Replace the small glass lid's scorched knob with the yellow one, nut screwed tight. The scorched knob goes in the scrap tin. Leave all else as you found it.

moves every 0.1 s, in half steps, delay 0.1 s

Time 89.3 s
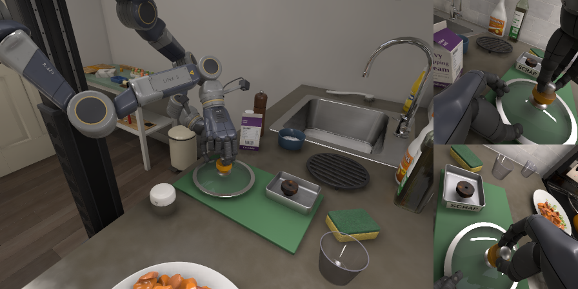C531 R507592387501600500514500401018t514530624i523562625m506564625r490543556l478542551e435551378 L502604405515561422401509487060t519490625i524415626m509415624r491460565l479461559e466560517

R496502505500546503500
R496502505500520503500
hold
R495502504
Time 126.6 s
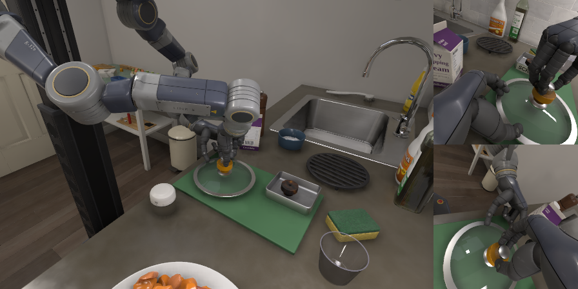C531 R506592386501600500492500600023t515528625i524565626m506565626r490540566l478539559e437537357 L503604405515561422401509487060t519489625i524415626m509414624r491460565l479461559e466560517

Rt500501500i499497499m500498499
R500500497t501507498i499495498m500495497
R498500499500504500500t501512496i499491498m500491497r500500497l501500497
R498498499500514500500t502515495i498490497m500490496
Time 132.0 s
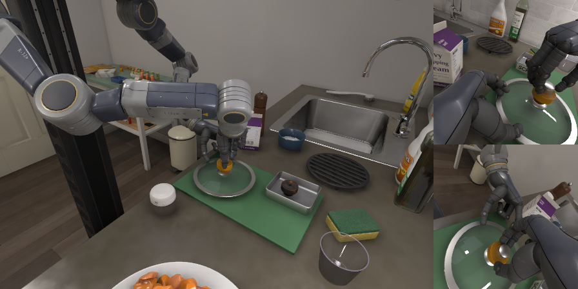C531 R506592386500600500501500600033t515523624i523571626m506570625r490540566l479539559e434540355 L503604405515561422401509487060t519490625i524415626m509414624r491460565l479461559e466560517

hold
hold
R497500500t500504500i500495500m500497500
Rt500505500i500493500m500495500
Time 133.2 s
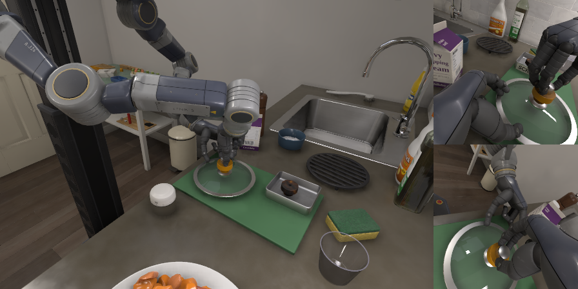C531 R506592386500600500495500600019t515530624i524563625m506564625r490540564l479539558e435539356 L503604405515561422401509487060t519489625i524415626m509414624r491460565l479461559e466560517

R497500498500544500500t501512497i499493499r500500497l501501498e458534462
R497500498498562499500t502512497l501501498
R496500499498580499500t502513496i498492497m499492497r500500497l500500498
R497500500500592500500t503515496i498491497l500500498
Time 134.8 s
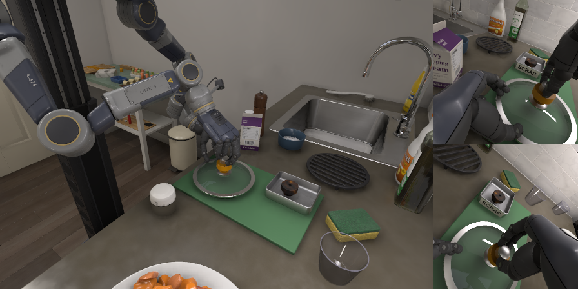C531 R506592387500600500575499434018t514531624i524562626m507564625r490543556l478542550e422561362 L502604405515561422401509488061t519490625i524415626m509414624r491460565l479461559e466560517

hold
hold
Rt506516495m499491496
hold
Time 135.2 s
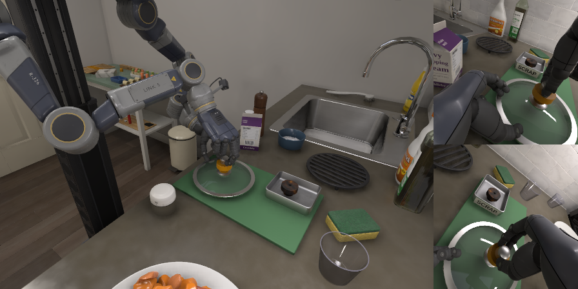C531 R506592387501600500572499431018t514531624i524562626m507564625r490543556l478542550e423561363 L502604405515561422401509488061t519490625i524415626m509414624r491460565l479461559e466560517

hold
hold
hold
R498498499500518500500t505522492i498488496m499489495
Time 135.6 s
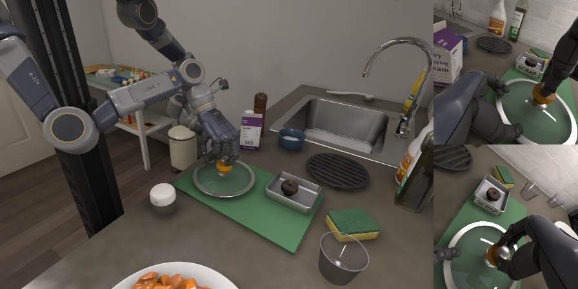C531 R506592387500600500572499431018t515530624i524562626m506564625r490543556l478542550e423561363 L502604405515561422401509488061t519490625i524415626m509414624r491460565l479461559e466560517

R498498499500536500500t505523492
R498498499500542500500
R498496499500542500500
R498496499500542500500
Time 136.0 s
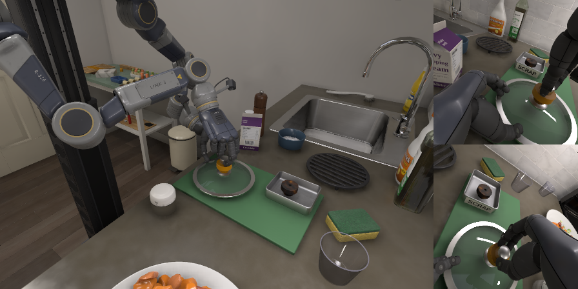C531 R506592387500600500553500415017t514531624i525562625m505563625r490543556l478542550e427558369 L502604405515561422401509488061t519490625i524415626m509414624r491460565l479461559e466560517

R498498499500540500500
R498498499500524500500t508523491
hold
R496496499500502500500
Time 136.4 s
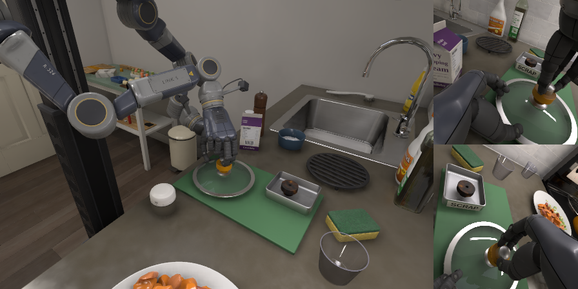C531 R506592387500600500533500406017t513531624i525561625m505564625r490543556l478542550e430556373 L502604405515560422401509488061t519490625i524415626m509414624r491460565l479461559e466560517

hold
R498498499
hold
R498496499500504500500
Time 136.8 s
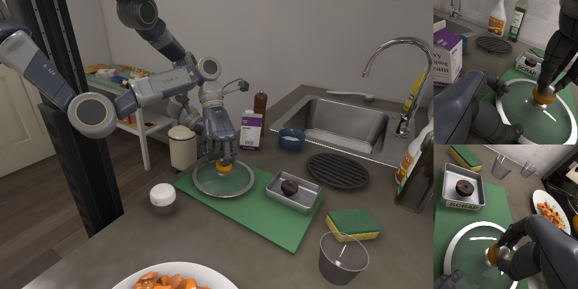C531 R506592387500600500533500406017t513531624i525561625m505564625r490543556l478542550e430556373 L502604405515561422401508488061t519490625i524415626m509414624r491460565l479461559e466560517

R498496499500516500500
R498498499500530500500
R498498499500538500500
R498496499500536500500t510524491m500488495
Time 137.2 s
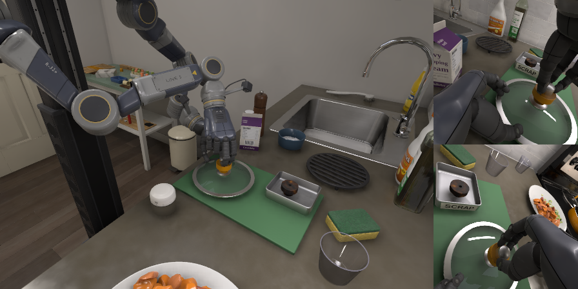C531 R506592387500600500522500403017t513531624i525561625m505564625r490543556l478542550e432555376 L502604405515561422401508488061t519490625i524415626m509414624r491460565l479461559e466560517

R496498499500522500500
hold
hold
hold
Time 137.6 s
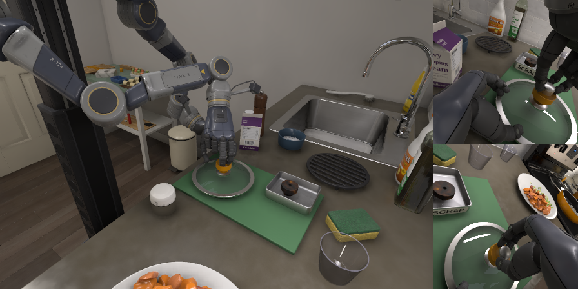C531 R506592387500600499506499400017t516531624i525560625m506565625r490543556l478542550e435552379 L502604405514560422401508488062t519491625i524415626m509414624r491460565l479461559e466560517

R498498499t503512497i498495499m500493498
Rt499500500i500501500m500499500
R498498499502500501500t499498500i500502500m500501500
Rt500498500i500503500m500503500
R498498499500498500500t500497500i500504500m500504500
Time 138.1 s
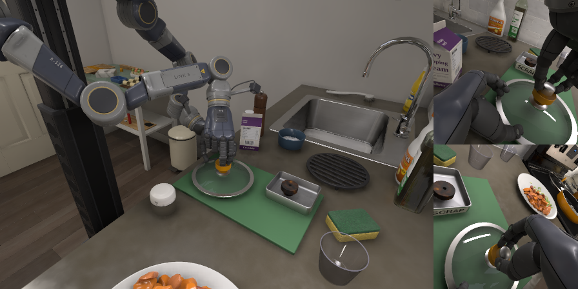C531 R506592387500600500506500400020t516529624i525562625m506566626r490543556l478542550e435552380 L502604405514561422401508488062t519491625i524415626m509414624r491460565l479461559e466560517

R498498499500496500500t500495500i500508500m500505500r500499502l500499501
R498500499500488500500t499495500m500502500r500496504l501497503
R497500500500476500500t499497500r500499505l500498504e489510474
R498500499500456500500i499501500r500499503l501499506
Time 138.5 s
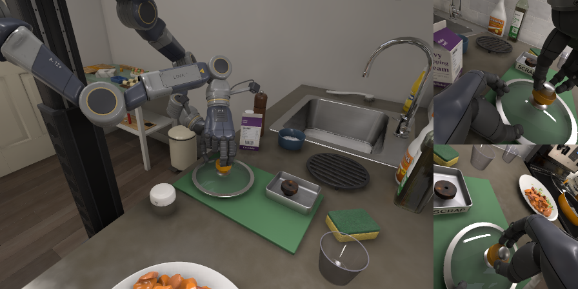C531 R506592387500600500510500401031t516524624i525569625m506571626r490542558l478541552e434552379 L502604405515561422401508488062t519491625i524415626m509414624r491460565l479461559e466560517

R498500499500436500500r500501505l501499505
R498500499500418500500
R498500499500406500500l500500502
R498500499502400501500r500500502e439526430
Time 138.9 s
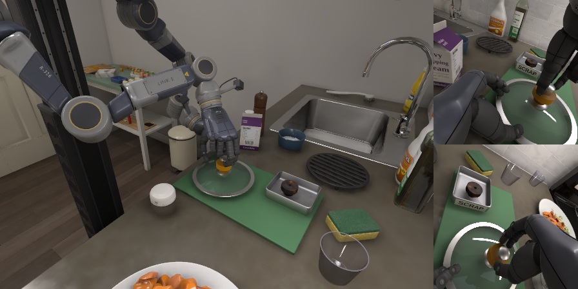C531 R506592387500600500561500420032t515523624i524570625m506570625r490541564l479539558e424560365 L502604405515561422401509488062t519491625i524415626m509414624r491460565l479461559e466560517

R498500499502398501500l500500501
R498498499500398500500
R498500499501400498500r500499501e461498449
R500498497501416498500
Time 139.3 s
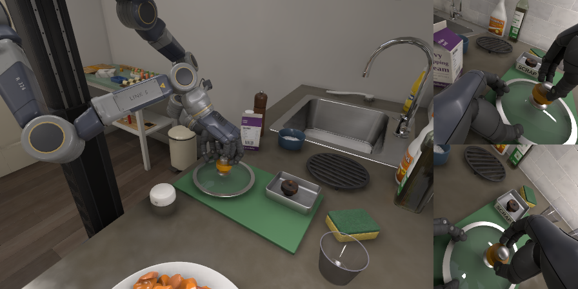C531 R506592387499600499597501475032t515523624i524570625m506570625r490541565l479539559e415562355 L502604405515561422401509487062t519491625i524415626m509414624r491460565l479461559e466560517

R500498497501440498500
R500500500500468500500
R500500500500488500500
hold
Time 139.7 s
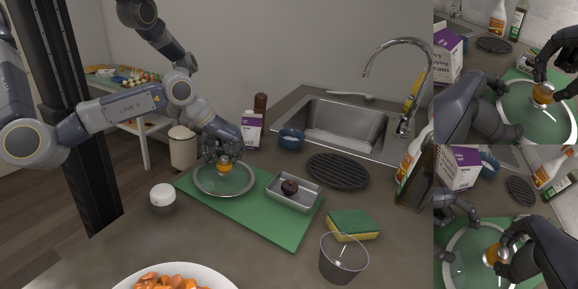C531 R506592387500600499598500522032t515523624i524570625m506570625r490540566l479539559e412560349 L502604405515561422401509487062t519491625i524415626m509414624r491460565l479461559e466560517

hold
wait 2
R498502499
hold
hold
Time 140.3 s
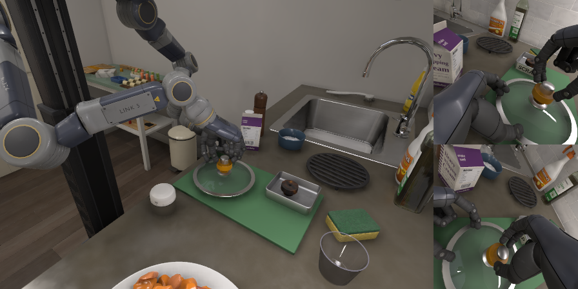C531 R506592386500600500597500523032t515523624i524570625m506570625r490540566l479539559e412561349 L502604405515561422401509487061t519490625i524415626m509414624r491460565l479461559e466560517

hold
R499500502502500501500t500504500i500495500m501495500
R499500502502502501500
Rt500504500i500495500m500495500
Rt500504500i500495500m500494500
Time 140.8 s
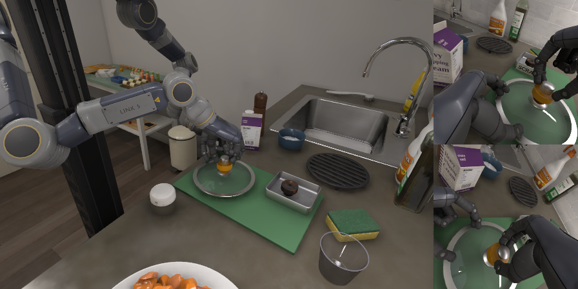C531 R506592387500600500598500522026t515526624i524566625m507566626r490540566l479539559e412561349 L503604405515561422401509487061t519490625i524415626m509414624r491460565l479461559e466560517

Ri500495500m500494500
R498500499500502500500t500499500i500499500m500499499
R497500500t501509497i499496498m500496497r500500499l500500499
R497500500t501518495i499492497m499492496r500500497l501500498
R497500500500502500500t502524492i498489496m499488495l501500497
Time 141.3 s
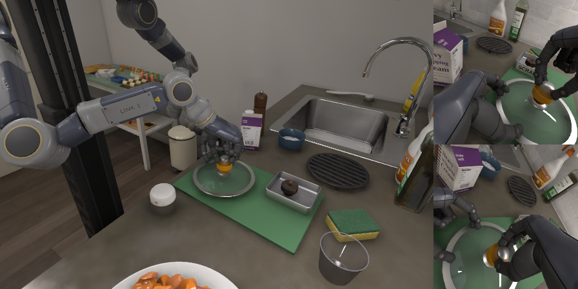C531 R506592387500600500598500521021t515528624i524564626m507564625r490540566l479539559e412561349 L502604405515561422401509487062t519490625i524415626m509414624r491460565l479461559e466560517

R500498500500504500500r500500497
R500498500500516500500i498488496m500488495r500500497l501500497
R500498500500532500500t501518494i499490497m500490496
R500498500500538500500t501515496i499492498m500492497r500500497l500500498
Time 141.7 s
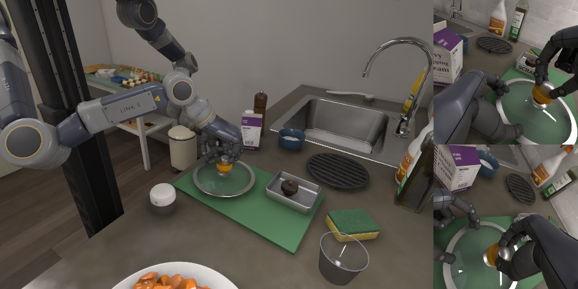C531 R506592387500600500599500512018t515530624i524563625m506563625r491540562l480539555e412562351 L502604405515561422401509487062t519490625i524415626m509414624r491460565l479461559e466560517

R498498499500540500500t503515496r499500497l500500498
R498498499500540500500t505517495m499491497
R498498499500538500500t506519494i498491497m499489496r500501498l500501498e516498512
R498498499498524499500t508522493i498491497m499488495r500501498
